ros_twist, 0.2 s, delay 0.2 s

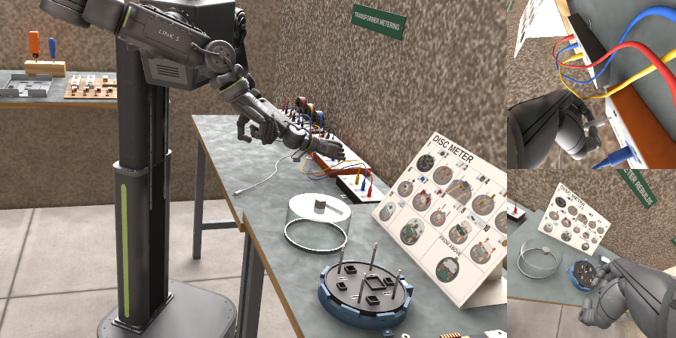R 396 -342 352, 0 0 -100, 98 17 0, 12, tips 14 22 91, 14 57 92, 5 37 62, -8 34 55, -18 33 50. L 473 414 71, 47 79 -38, -87 48 -7, 1, tips 13 -28 90, 16 -46 92, 5 -38 53, -8 -36 47, -18 -35 43. Base. Camera 717 -1281 731, -30 87 -40, 93 36 8

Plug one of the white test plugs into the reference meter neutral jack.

right_twist: {linear: {x: -0.002, y: -0.001, z: 0.000}, angular: {x: 0.00, y: 0.00, z: 0.00}}
right_gripper: {position: 0.012}
right_thumb: {thumb_x: 0.000, thumb_y: 0.000, thumb_z: 0.000}
right_index: {index_x: 0.000, index_y: 0.000, index_z: 0.000}
right_middle: {middle_x: 0.000, middle_y: 0.000, middle_z: 0.000}
right_ring: {ring_x: 0.000, ring_y: 0.000, ring_z: 0.000}
right_little: {little_x: 0.000, little_y: 0.000, little_z: 0.000}
left_twist: {linear: {x: 0.000, y: 0.003, z: -0.015}, angular: {x: -0.03, y: -0.03, z: 0.00}}
left_gripper: {position: 0.000}
left_thumb: {thumb_x: 0.000, thumb_y: 0.000, thumb_z: 0.000}
left_index: {index_x: 0.000, index_y: 0.000, index_z: 0.000}
left_middle: {middle_x: 0.000, middle_y: 0.000, middle_z: 0.000}
left_ring: {ring_x: 0.000, ring_y: 0.000, ring_z: 0.000}
left_little: {little_x: 0.000, little_y: 0.000, little_z: 0.000}
cmd_vel: {linear: {x: 0.000, y: 0.000}, angular: {z: 0.00}}
